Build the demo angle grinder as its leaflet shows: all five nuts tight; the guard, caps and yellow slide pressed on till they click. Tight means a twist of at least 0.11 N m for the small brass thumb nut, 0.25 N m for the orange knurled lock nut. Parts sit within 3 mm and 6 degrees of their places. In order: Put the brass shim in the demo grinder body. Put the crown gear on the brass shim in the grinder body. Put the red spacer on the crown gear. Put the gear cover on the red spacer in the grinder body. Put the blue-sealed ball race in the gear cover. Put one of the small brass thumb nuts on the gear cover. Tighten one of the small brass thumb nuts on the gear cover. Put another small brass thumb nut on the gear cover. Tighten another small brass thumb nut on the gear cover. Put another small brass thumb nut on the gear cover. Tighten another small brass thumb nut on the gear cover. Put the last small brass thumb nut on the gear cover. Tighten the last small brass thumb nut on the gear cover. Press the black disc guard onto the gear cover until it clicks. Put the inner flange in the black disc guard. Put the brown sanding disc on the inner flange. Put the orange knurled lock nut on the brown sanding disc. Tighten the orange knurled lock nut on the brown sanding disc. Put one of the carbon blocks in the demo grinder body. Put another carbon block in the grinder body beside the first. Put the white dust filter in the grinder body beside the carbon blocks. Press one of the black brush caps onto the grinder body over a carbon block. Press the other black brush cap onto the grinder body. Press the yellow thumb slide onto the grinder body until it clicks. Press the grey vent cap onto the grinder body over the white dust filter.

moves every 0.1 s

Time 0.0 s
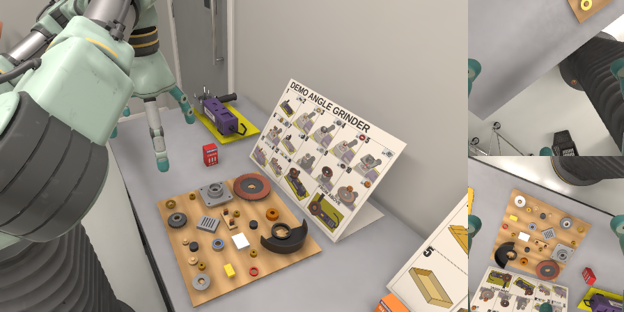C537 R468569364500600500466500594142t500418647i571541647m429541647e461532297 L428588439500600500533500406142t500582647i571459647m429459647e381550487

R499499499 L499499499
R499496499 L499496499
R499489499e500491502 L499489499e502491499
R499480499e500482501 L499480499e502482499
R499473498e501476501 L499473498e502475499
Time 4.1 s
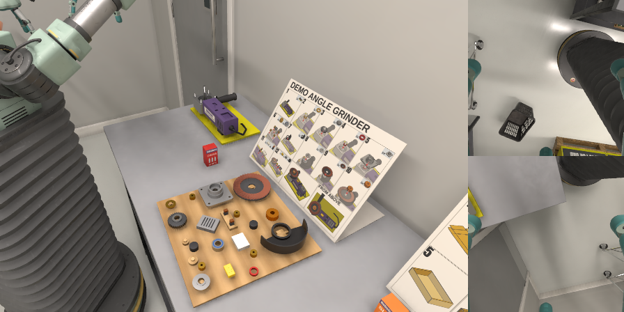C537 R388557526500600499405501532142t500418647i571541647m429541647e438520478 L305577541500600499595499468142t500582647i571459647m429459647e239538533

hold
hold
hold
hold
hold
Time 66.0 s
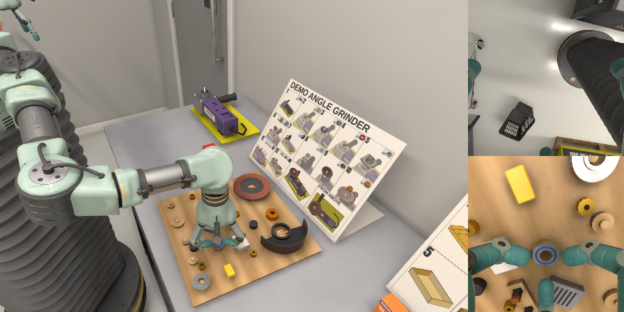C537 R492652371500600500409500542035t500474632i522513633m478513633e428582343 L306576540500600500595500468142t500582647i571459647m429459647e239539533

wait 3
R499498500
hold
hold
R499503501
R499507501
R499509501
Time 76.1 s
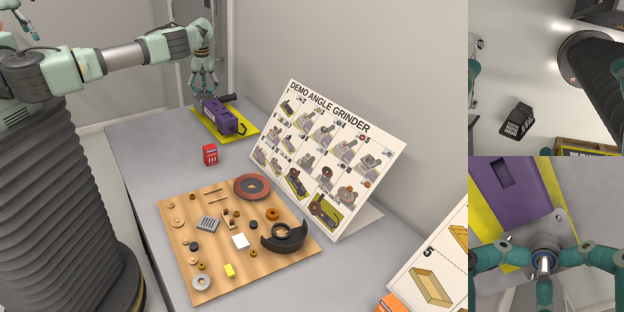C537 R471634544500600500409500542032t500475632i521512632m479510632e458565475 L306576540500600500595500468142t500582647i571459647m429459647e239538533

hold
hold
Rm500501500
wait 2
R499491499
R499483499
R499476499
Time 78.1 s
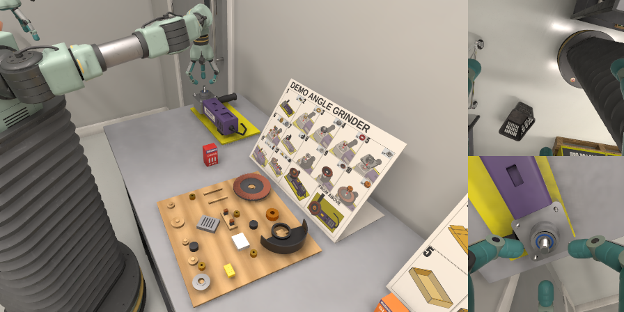C537 R471622544500600500409500542065t500459643i535520643m465520643e457558475 L306577540500600500595500468142t500582647i571459647m429459647e239538533

Rt500464505i535520504m465520504
Rt500476498i522513498m478513498
Rt500489498
hold
hold
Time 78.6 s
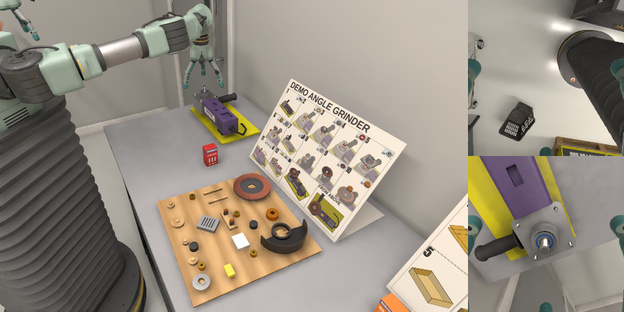C537 R471622544500600500409500542142t500419647i570541647m430541647e457558475 L306577540500600500595500468142t500582647i571459647m429459647e239538533

R500491488500496500500t500512500i493496500m507496500
R500485476500492500500i490494500m511494500
R502482460500488500500t500511499i490494500m510494500
R502485448500486500500t500507499i491495499m509495499
R503488440500484500500t500506500i491495500m510494500
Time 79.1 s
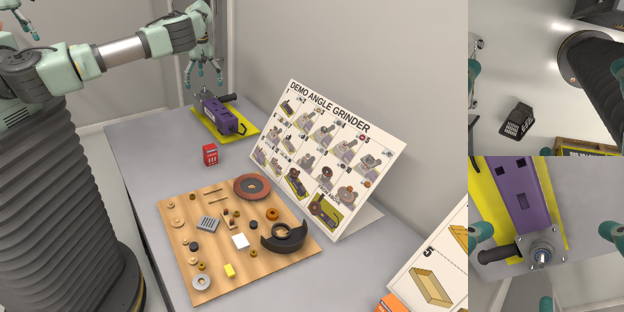C537 R472617532500600500404500529119t500432647i559534647m441534647e465555461 L306577540500600500595500468142t500582647i571459647m429459647e239538533

R502490438500483500500t500505500i490494500m510494500
R502493438499483501500t500505500i490494500m511494500
R502495439499483501500t500506500i490494500m510494500
R502496439499483500500t500508500i490494500m510494500
R502496439499483500500t500508500i490494500m510494500
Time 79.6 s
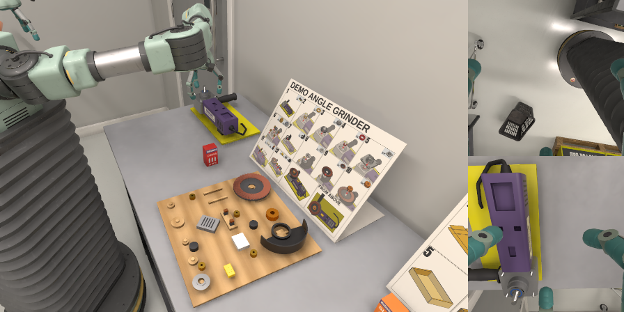C537 R474615503500600501400500502090t500442647i544525647m457525647e473555432 L306576540500600500595500468142t500582647i571459647m429459647e239539533

R502497438499483500500t500509500i490494500m510494500
R502498438499483500500t500509500i489494500m510494500
R502499438500483500500t500508500i489494500m511494500
R502499439499484500500t500511500i489494500m511494500
R503500439499484500500t500512500i489494500m511494500
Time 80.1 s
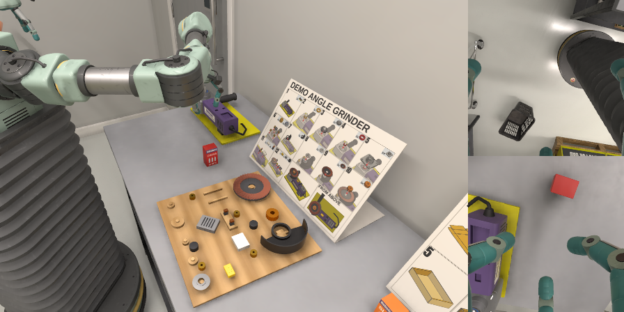C537 R476614474500600501403501474057t500456647i528516647m472516647e473564404 L306576540500600500595500468142t500582647i571459647m429459647e239539533

R502501439499483500500t500512500i489494500m510494500
R502502439499483500500t500513500i495497500m505497500
R502502439499483500500t500513500i496497500m504498500
R502503439499483500500i499499500m501499500
R502504439499483500500t500502499i493496498m506496498e472506451
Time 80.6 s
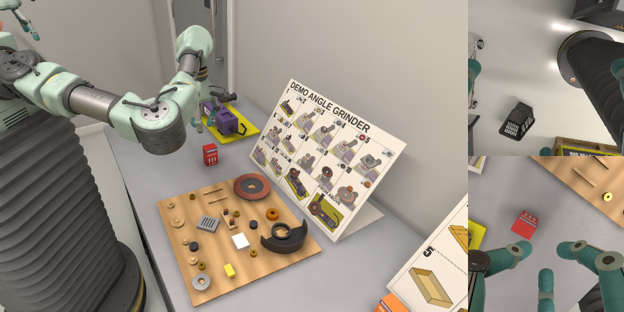C537 R478616446500600501414501449029t500476647i519511647m481511647e464576379 L306576540500600500595500468142t500582647i571459647m429459647e239539533

R502504439499483500500t500503500i499500500m501499500
R502505439499483500500t500503499i497498499m503498499
R502506439500483500500t500507498i494497497m506497497
R502507439500483500500t500502500i502501500m499501500e462499460
R502508439500483500500i503502501m497502501
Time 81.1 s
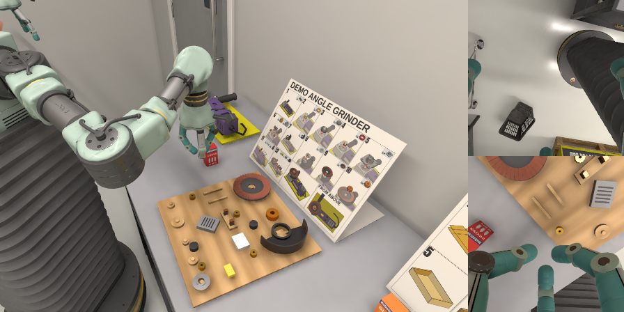C537 R479619417500600501431500428017t500481645i513508645m487508645e447576356 L306576540500600500595500468142t500582647i571459647m429459647e239538533

R502509440499483500500
R502511440499483500500e463493471
R502512440500483500500e464495475
R502515440500483500500e466498479
R502516441500483499500e469498483
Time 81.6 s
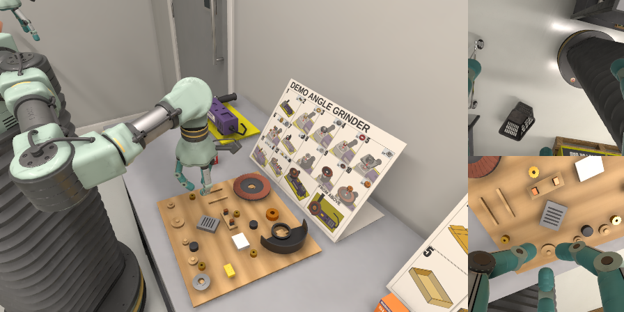C537 R481625389499600500454500411024t500480646i517510646m483510646e429574343 L306577540500600500595500468142t500582647i571459647m429459647e240539533

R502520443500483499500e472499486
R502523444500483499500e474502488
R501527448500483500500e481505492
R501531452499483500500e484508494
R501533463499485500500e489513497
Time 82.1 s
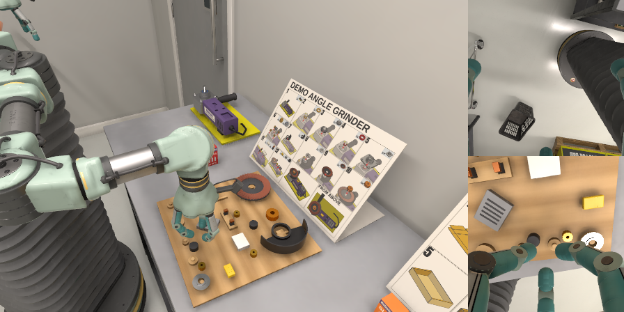C537 R482637364499600500480500402024t500480646i517510646m483510646e418575337 L306577540500600500595500468142t500582647i571459647m429459647e239539533

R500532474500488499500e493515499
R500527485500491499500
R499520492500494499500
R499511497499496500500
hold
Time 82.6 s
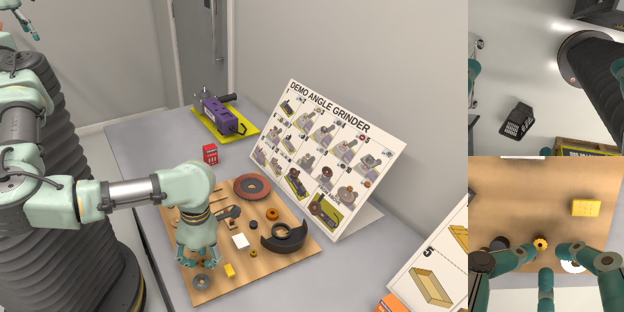C537 R483650356500600500494500400024t500480646i517510646m483510646e416581337 L306576540500600500595500468142t500582647i571459647m429459647e239539533

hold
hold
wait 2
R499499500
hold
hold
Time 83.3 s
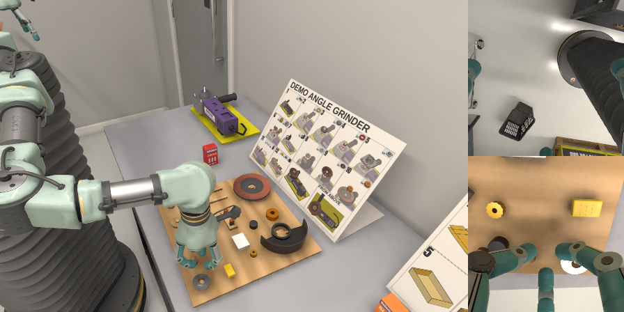C537 R483650356500600500494500400024t500480646i517510646m483510646e416580337 L306576540500600500595500468142t500582647i571459647m429459647e239539533

R501495506501493500500
R502491512501487500500
R504491518500482499500
R505494520500481499500e511495504
R505497522500480500500e512498505
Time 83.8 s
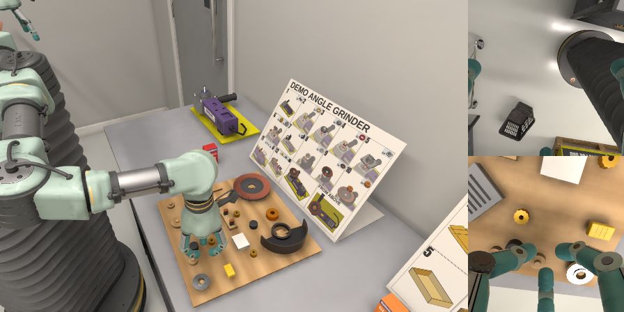C537 R485647363500600500517500402024t500480646i517510646m483510646e419578338 L306576540500600500595500468142t500582647i571459647m429459647e239538533

R505498521500480500500
R505500521500480500500
R505501520500481500500
R505504518500482500500
R503506514501484500500
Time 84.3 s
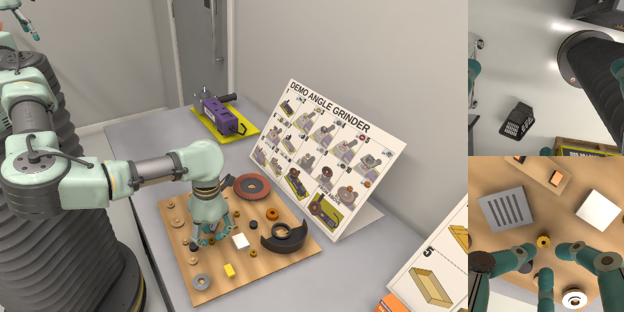C537 R487649373500600500547500412024t500480646i517510646m483510646e426576341 L306576540500600500595500468142t500582647i571459647m429459647e239538533

R501505509501490500500
Re503504502
hold
hold
hold
R499503499
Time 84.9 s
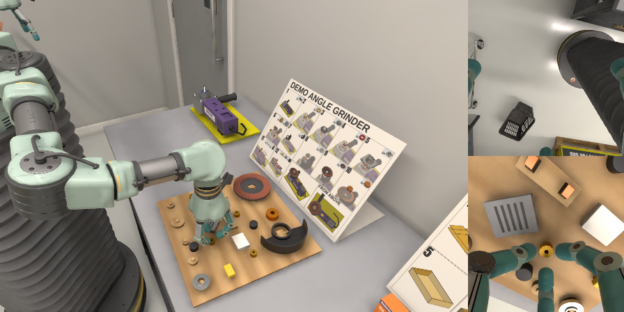C537 R488650375500600500552500415024t500480646i517510646m483510646e427577342 L306576540500600500595500468142t500582647i571459647m429459647e239539533

R499507498
R499510498
R499509499
R499507500
R499504500
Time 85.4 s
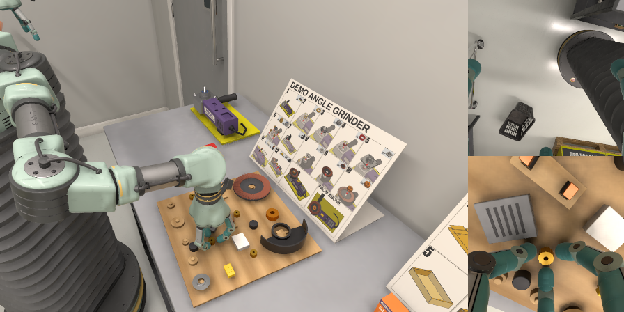C537 R488654374500600500552500415024t500480646i517510646m483510646e427579342 L306576540500600500595500468142t500582647i571459647m429459647e239539533

hold
R499500499
hold
Rt500505500i496498500m504498500
hold
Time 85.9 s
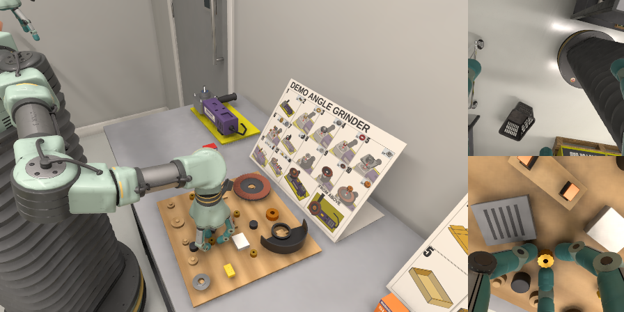C537 R488655374500600500552500415021t500482647i516509647m484509646e427580342 L306576540500600500595500468142t500582647i571459647m429459647e239539533

R499497499t500505500i496498500m504498500
R499494499t500505500i496497500m504498500
R499491500t500505500i496497500m504497500
R498488500t500501499i498499499m502498499e499496499
R498485500t500504497i494496496m506496496e499496499
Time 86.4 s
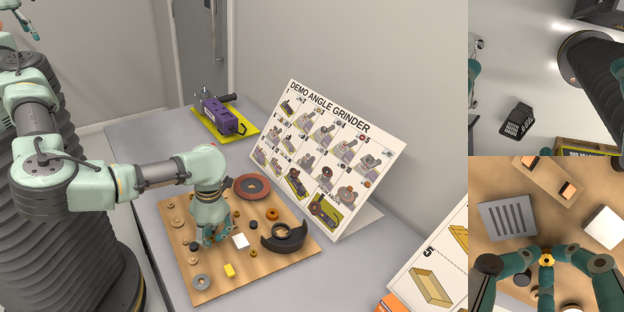C537 R488652374500600500552500415015t500485647i513508647m486508647e427578342 L306576540500600500595500468142t500582647i571459647m429459647e239538533

R499483499t500508496i490494494m510494494
R499486499t500509496i489494494m511494494
Rt500509496
R499496500
Rm510493494
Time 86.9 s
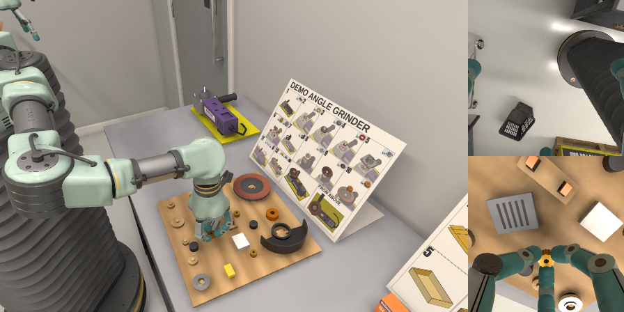C537 R488648374500600500552500415013t500486646i512507646m487508646e427576342 L306576540500600500595500468142t500582647i571459647m429459647e239538533

hold
hold
R498490508500499500500
R497482519500498500500
R495477535500496500500e512492506
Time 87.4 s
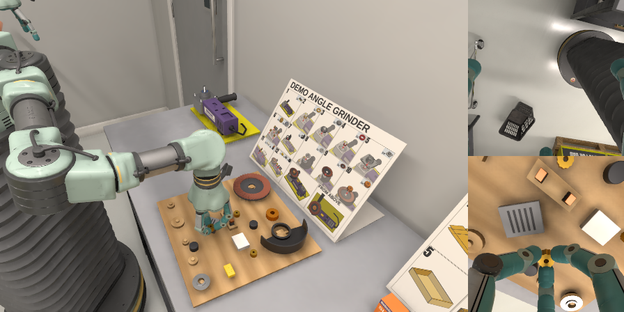C537 R487644379500600500553500416013t500486646i512507646m487508646e428574342 L306576540500600500595500468142t500582647i571459647m429459647e239538533

R493478546500495500500
R493481555500495500500
R492484558500495500500e529496519
R492486559500495500500e530500521
R492488559500495500500e533502526
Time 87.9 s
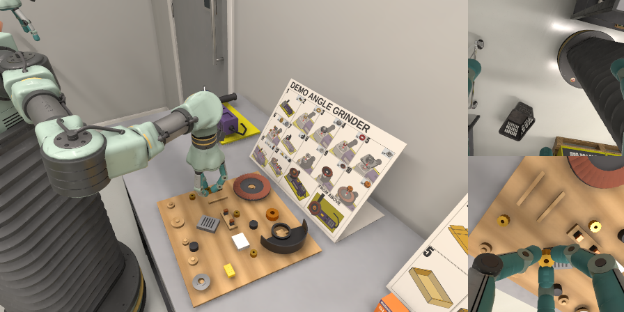C537 R484637405500600500560500420013t500486646i512507646m487507646e439572349 L306577540500600500595500468142t500582647i571459647m429459647e239539533

R492488559500496500500e535499530
R492489560501496500500e535499533
R491490560501495500500e535501537
R492491560501495500500e535499541
R492492559500495500500e535496546
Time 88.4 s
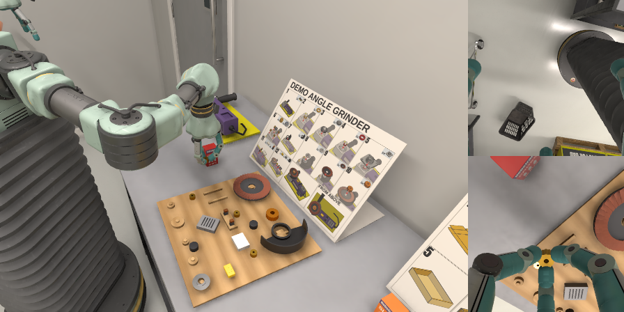C537 R481632434500600500566500425013t500486646i512508646m487507646e455572365 L306576540500600500595500468142t500582647i571459647m429459647e239538533

R492492559500495500500e533495549
R491492559500495500500e530496551
R491492560501495500500
R492492560501495500500
R492493560501495500500i491493495
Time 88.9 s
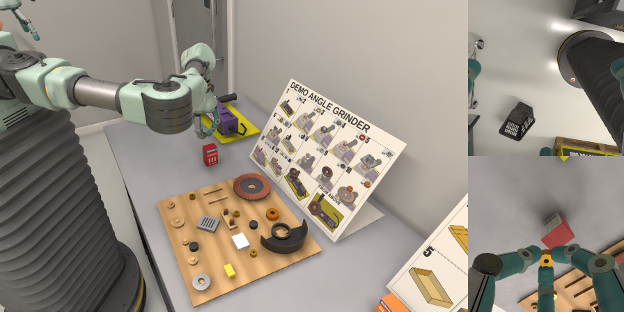C537 R477630462500600500572500431013t500486646i512508646m487507646e469569389 L306576540500600500595500468142t500582647i571459647m429459647e239538533

R492494559500495500500
R491494559500496500500
R492494560501495500500
R492495560501495500500
R492496560501495499500
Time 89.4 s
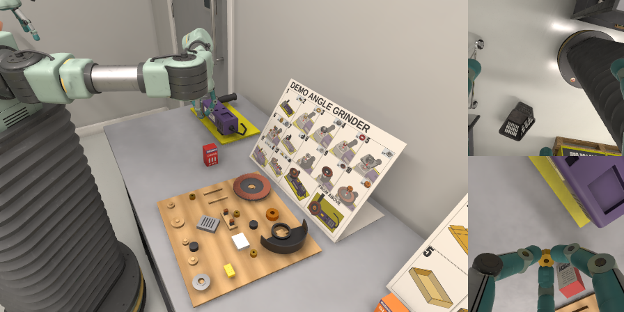C537 R474628491499600500577500437013t500486646i513507646m488507646e475565417 L306576540500600500595500468142t500582647i571459647m429459647e239538533

R491496560500495499500e497491563
R491496560501495500500e494493562
R492496559501495500500
R492497559501496500500m509494495
R492501556500496499500
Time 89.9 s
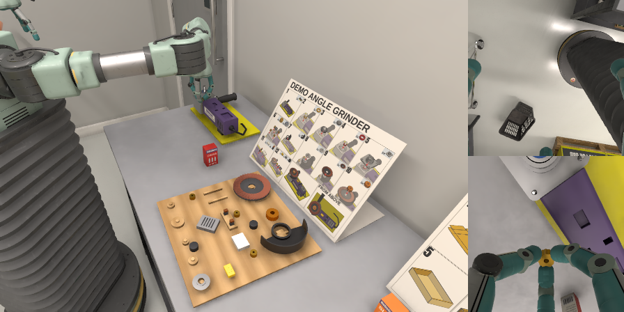C537 R471627519499600500582500443013t500486646i513507646m488507646e471562446 L306576540500600500595500468142t500582647i571459647m429459647e239538533

R493502550500496499500
R494505541501496499500
R496509525
R498512511
R499509502
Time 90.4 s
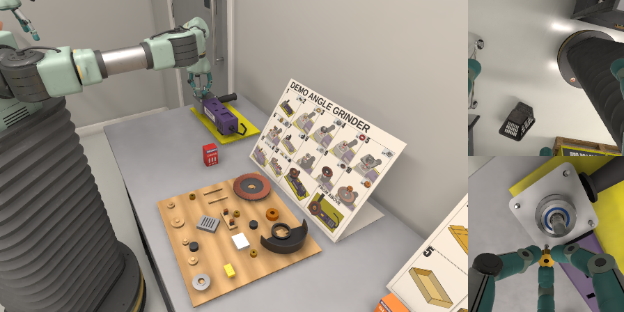C537 R469631534500600500584500446013t500486646i513507646m488507646e465564463 L306577540500600500595500468142t500582647i571459647m429459647e239538533

hold
hold
hold
R499501498
R499503498
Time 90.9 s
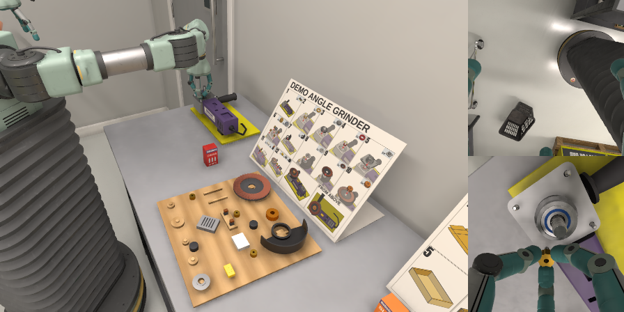C537 R469633534500600500584500446013t500486646i513507646m488507646e465565463 L306577540500600500595500468142t500582647i571459647m429459647e239538533

R500504498
R500504498
R499504498
R499503499
R499501499
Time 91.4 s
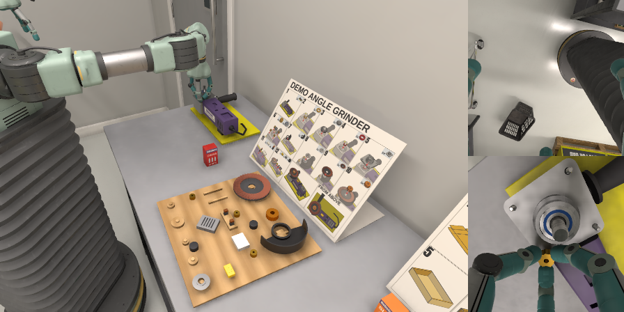C537 R469635534500600500584500446013t500486646i513507646m488507646e465567463 L306576540500600500595500468142t500582647i571459647m429459647e239538533

hold
Rt500509495i490495494m508494495
hold
hold
R499500499t500514493i484490490m516490490
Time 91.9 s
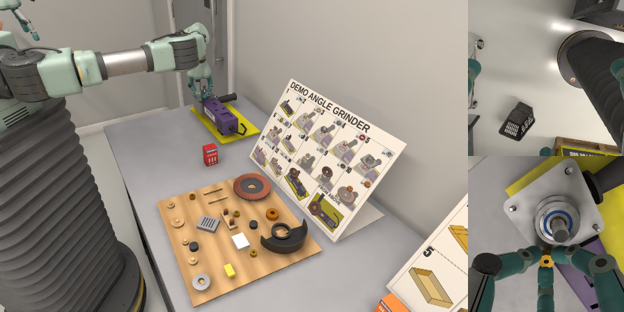C537 R469635534500600500584500446012t500486646i512508646m487507646e465567463 L306577540500600500595500468142t500582647i571459647m429459647e239538533

R499501499t500521487i476484482m525485482
R499502499t500522487i475484481m526485481
R499501499t500517491i480487487m520488487
Rt500506498i493495497m507496497
Rt500499500i501500500m499502500
R500499499t500498500i502501500m498502500
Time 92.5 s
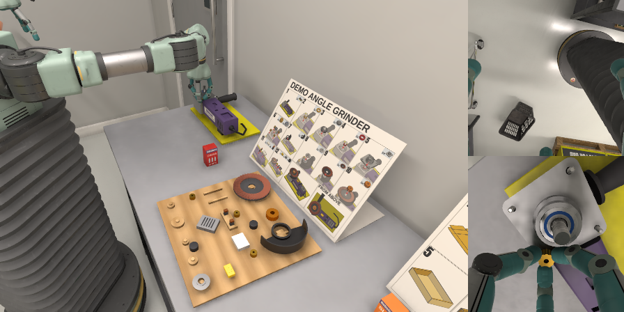C537 R469636534500600500584500446013t500486646i512509646m487506646e465567463 L306576540500600500595500468142t500582647i571459647m429459647e239538533

Rt500497500i503501500m497502500
Rt500497500i503501500m498502500
R499499499
Rt500498500
R499497499t500498500i502500500m499501500
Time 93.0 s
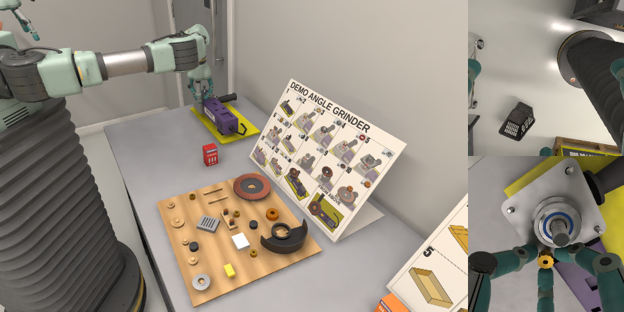C537 R469637534500600500584500446021t500481646i516510646m484509646e465567463 L306577540500600500595500468142t500582647i571459647m429459647e239538533

R499491498
R499485498t500504500i498498500m503499500
R499487498
Rt500505500i497498500
R499498499t500505500i497498500m503498500
